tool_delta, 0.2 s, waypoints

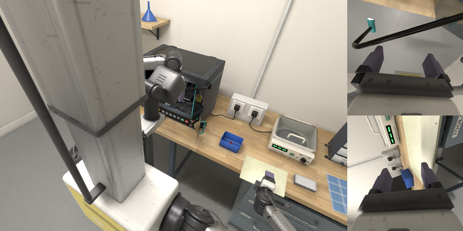R 493 825 492, 48 33 81, -16 95 -28, 70. L 15 529 774, 0 100 0, 86 0 -52, 94. Base. Camera 897, 3 65 76, 100 -5 0

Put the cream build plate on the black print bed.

R500509481508500500500 L500500500
